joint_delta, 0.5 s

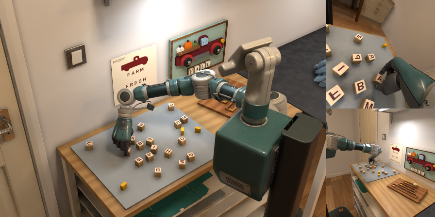R joints 76 20 -92 56 121 -74 -90, 577 -7 35, 0 0 -100, -47 88 0, 11, tips 15 28 124, 15 64 126, 7 44 66, -10 40 58, -21 40 53. Torso joints 682. Base. Camera -325 937 1220, 48 -64 -60, -80 -61 0

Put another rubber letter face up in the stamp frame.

R542535492552521498544489t502515496i502486495m500501497r500500499l500501498
